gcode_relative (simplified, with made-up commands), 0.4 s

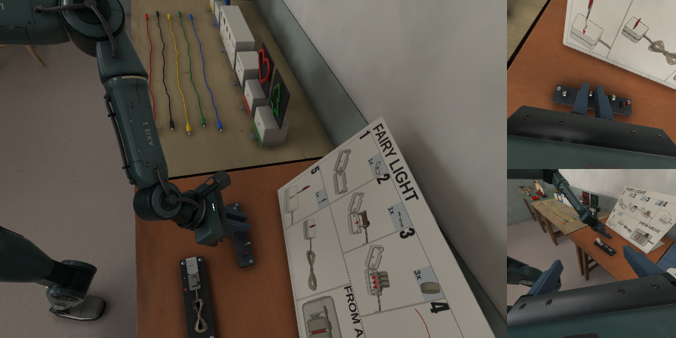R 373 -196 1070, 28 90 -35, 95 -22 21, 110. L 606 248 835, 69 30 -66, 40 -92 0, 13. Base. Camera 606 -29 1390, 0 61 -79, 98 15 12

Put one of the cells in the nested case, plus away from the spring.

T2 G91 G1 X0.2 Y-0.3 Z-0.2 A0.0 B0.0 C0.0 S0.0
